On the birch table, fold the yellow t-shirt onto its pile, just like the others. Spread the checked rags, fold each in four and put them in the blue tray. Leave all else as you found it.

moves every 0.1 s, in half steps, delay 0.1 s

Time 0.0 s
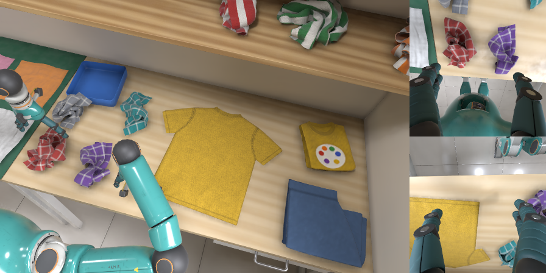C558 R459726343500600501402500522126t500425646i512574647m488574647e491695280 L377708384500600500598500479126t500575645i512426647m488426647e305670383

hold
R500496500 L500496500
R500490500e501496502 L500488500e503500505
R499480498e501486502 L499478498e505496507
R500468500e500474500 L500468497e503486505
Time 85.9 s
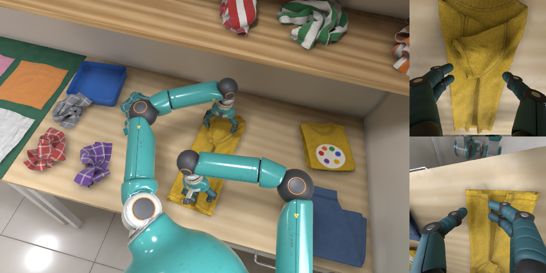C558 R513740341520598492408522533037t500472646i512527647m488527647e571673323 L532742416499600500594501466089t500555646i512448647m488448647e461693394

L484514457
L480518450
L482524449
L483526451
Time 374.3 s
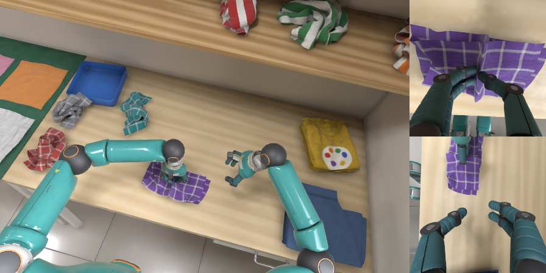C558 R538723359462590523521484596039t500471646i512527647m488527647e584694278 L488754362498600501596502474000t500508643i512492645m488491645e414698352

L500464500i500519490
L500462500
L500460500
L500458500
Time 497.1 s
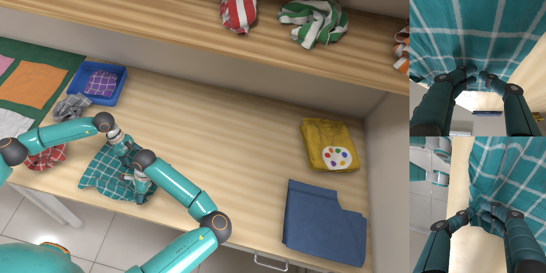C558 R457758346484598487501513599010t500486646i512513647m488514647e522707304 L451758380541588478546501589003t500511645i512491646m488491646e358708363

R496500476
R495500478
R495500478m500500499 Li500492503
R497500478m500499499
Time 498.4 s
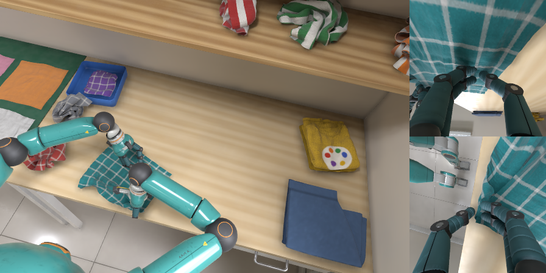C558 R455758335484598487501514599010t500486646i512513647m488513647e525707300 L451758380541588478546501589003t500511645i512491647m488491646e358708363

R501480502 L497490499
R501478502t500499500i500501500m500501500 L496484501m500499500
R500476500t500499500 L494480502i500502499
R500476500t500498500i500502500m500502500 L492478501t500501500i500505497m500499500
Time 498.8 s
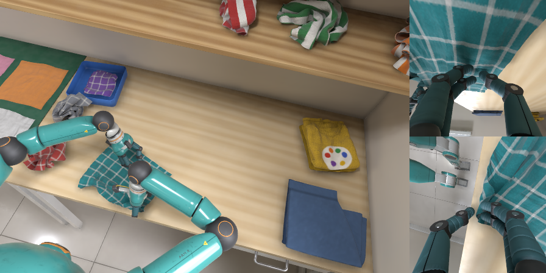C558 R455754335484598486501514599011t500485646i512513647m488513647e525705300 L450756380541588477546501589007t500511645i512483649m488490646e357707363

R500476500 L488476502m500499500
R502478499t500498500i500502500m500502500 L484476503t500502500i500502498m500498500
R503478503501502497500 L477476499501498504500t500502500
R504480505503504497500t500498500i500503500m500503500 L467476494502496506500t500504500i500498500m500497500
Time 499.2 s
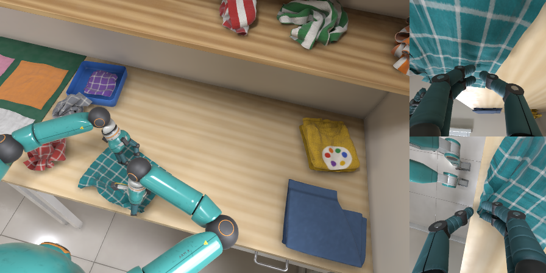C558 R456749335484598487502514599015t500483646i512515647m488515647e525702301 L447751380541588478546501589007t500512645i512488646m488489646e354704364

R508480506504506499500 L453476486503492510500t500503500
R511482507504508499500t500497500i500503500m500503500 L443476478504490513500t500504500i500496500m500496500
R514484510505508496500 L433476475505490515500
R514484512506510494500t500497500i500503500m500503500 L426476471505488517500t500504500i500495500m500495500
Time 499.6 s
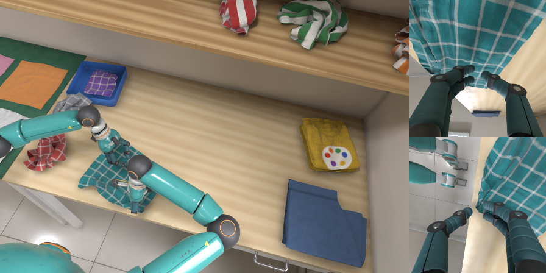C558 R457744337485598490507511599020t500481646i512518647m488518647e526700300 L436745377535592483540502592014t500516645i512485646m488486646e343700365

R515486514506512494500 L423478468506486519500
R516490512507512496500t500498500i500503500m500503500 L422480466506486519500t500504500i500496500m500496500
R516492512507512496500t500498500 L424482467506486519500t500503500i500497500m500497500
R514494512507510496500t500498500i500502500m500502500 L428484471506486519500t500504500i500496500m500496500
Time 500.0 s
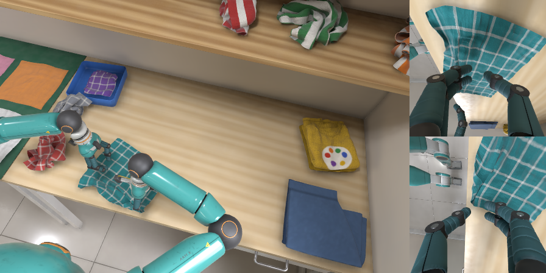C558 R461741340488599497515505599026t500478646i512521647m488521647e528697298 L419741370524597491530502595022t500520645i512481646m488481646e330693364

R512496511507508496500 L437488474505490517500
R511496509505508496500 L449490479504492513500
L471494488
hold
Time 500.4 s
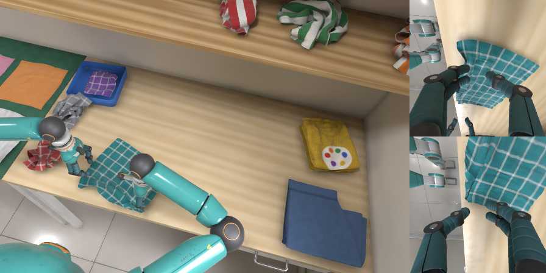C558 R464740342491600502522500598029t500477646i512522647m488522647e528696298 L406738365514599497522500598029t500523645i512478646m488478647e323689363

hold
L502500499
R499502504501500497500t500501500i500499500m500499500 L500500500
R492508528500500494500t500505499i500496499m500496499 L497498505
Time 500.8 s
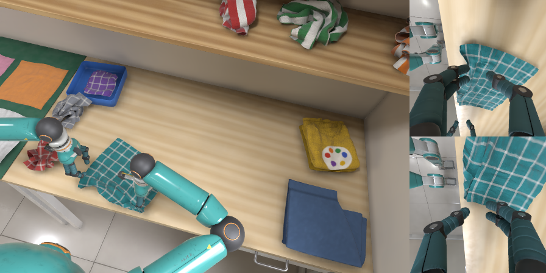C558 R464740342491600502522500598029t500477646i512522647m488522647e528696298 L406738365514599496522501598029t500524645i512477646m488478647e323689363

R485516553501500491500t500504500i500496500m500496500 L494496514499498498500
R482528567501498489500t500505500i500495500m500495500 L492494521499498496500
R482540567501498489500t500505500i500495500m500495500 L490492522498500494500
R484548549501500491500t500503499i500497499m500497499 L490490522500500494500
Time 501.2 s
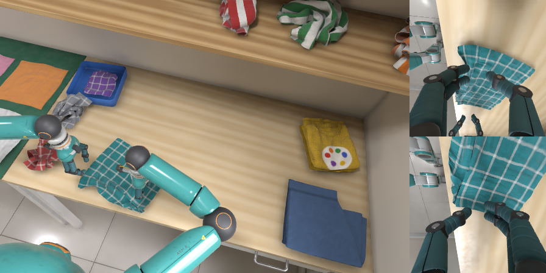C558 R461744352497600502521499598021t500481646i512519647m488518647e522699306 L405738368515599496521501598029t500524645i512477646m488478647e322689363

R487552531t500510496i500492497m500492497 L490492522500500494500
R492550515t500503499i500498499m500498499 L493492519
R496544506t500507498i500495499m500495499 L495494516499500498500
R498528501t500509497i500493498m500493498 L497496509499500498500
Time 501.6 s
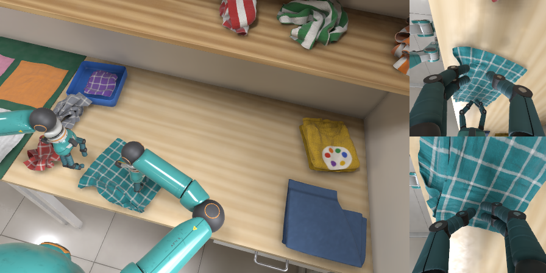C558 R459755360501600502521498598007t500488643i512512645m488512645e516705311 L403736373519598496522500598029t500524645i512477646m488478647e319689361

Rt500498501i500502501m500502501
Rt500493503i500504502m500504502 L500500500
hold
hold
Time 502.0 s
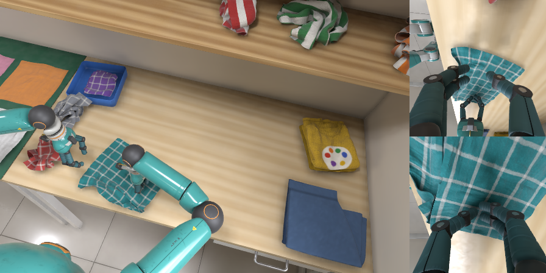C558 R459758360501600503521497598008t500488644i512513646m488513646e516706311 L403735373520598495522500598029t500524645i512477646m488478647e318689361

hold
hold
R500502500
hold
R500504500
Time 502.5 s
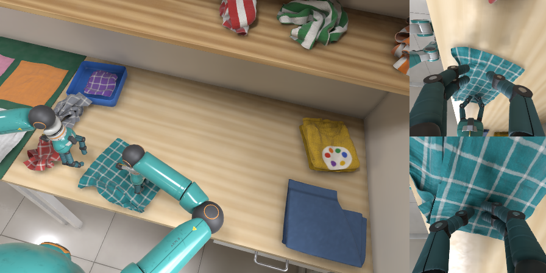C558 R459758360501600503521497598011t500485645i512514646m488514646e516706311 L403735373520598495522500598029t500524645i512477646m488478647e318689361

R500504500
R500504500
R498502494
R495502485
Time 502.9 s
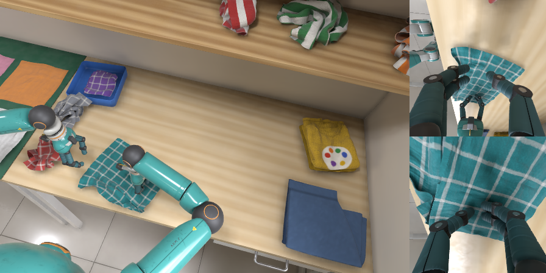C558 R459759359501600503521497598011t500485645i512514646m488514646e516707311 L403735373520598495522500598029t500524645i512477646m488478647e318689361

R495502477
R494502475
R493504473t500499500
R493504473
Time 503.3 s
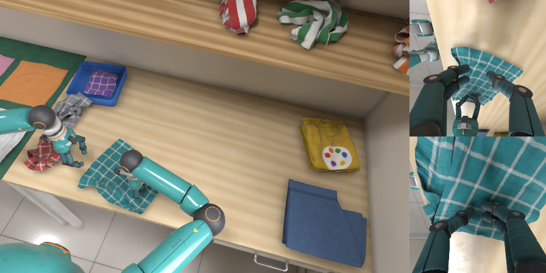C558 R457759354501600503521497598010t500486645i512514646m488514646e517707310 L403735373520598495522500598029t500524645i512477646m488478647e318689361

R493504473t500498501
R491504473
R491504473
R493502473t500497501m500501500
